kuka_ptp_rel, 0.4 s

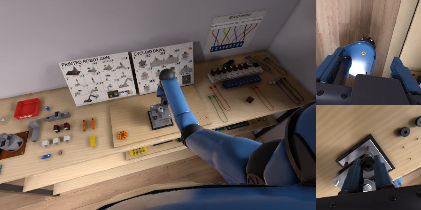R joints -2 26 71 0 -97 -152, 595 -196 983, 0 0 -100, -44 -90 0, 24. L joints 86 -2 115 0 -113 0, 102 547 1012, 0 1 -100, 100 -8 0, 94. Torso joints 845. Base. Head -15 57. Camera 98 -18 1758, 53 -14 -84, -26 -97 0

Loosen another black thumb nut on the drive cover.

R: PTP_REL {A1 0.16, A2 -0.05, A3 0.10, A4 0.11, A5 -0.03, A6 -14.06}
R: GRIP(38.7)
L: PTP_REL {A1 0.00, A2 -0.04, A3 0.08, A4 0.00, A5 -0.02, A6 0.00}
